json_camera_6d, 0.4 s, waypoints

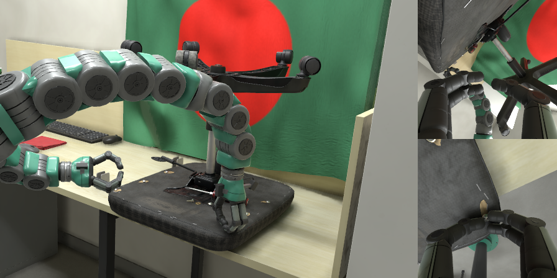R 49 240 1202, -7 97 25, 56 25 -79, 2, tips 0 -12 129, 12 8 130, -12 6 130. L -253 95 1336, 97 1 23, -11 -86 50, 11, tips 0 15 130, 12 -13 131, -12 -14 131. Camera 591, 7 -97 -25
{"right": {"position": [0.049, 0.240, 1.202], "rotation": [0.826, -0.082, 0.558, 0.559, 0.246, -0.792], "gripper": 0.002, "thumb": [0.000, -0.012, 0.129], "index": [0.012, 0.008, 0.130], "middle": [-0.012, 0.006, 0.130]}, "left": {"position": [-0.253, 0.095, 1.336], "rotation": [-0.198, 0.513, 0.835, -0.109, -0.858, 0.501], "gripper": 0.011, "thumb": [0.000, 0.015, 0.130], "index": [0.012, -0.013, 0.131], "middle": [-0.012, -0.014, 0.131]}}

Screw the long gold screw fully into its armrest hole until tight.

{"right": {"position": [0.047, 0.240, 1.207], "rotation": [0.943, 0.144, -0.300, -0.326, 0.213, -0.921], "gripper": 0.000, "thumb": [0.000, -0.010, 0.127], "index": [0.012, 0.007, 0.130], "middle": [-0.012, 0.006, 0.129]}, "left": {"position": [-0.253, 0.095, 1.336], "rotation": [-0.198, 0.513, 0.835, -0.110, -0.858, 0.501], "gripper": 0.011, "thumb": [0.000, 0.015, 0.130], "index": [0.012, -0.014, 0.131], "middle": [-0.012, -0.014, 0.131]}}
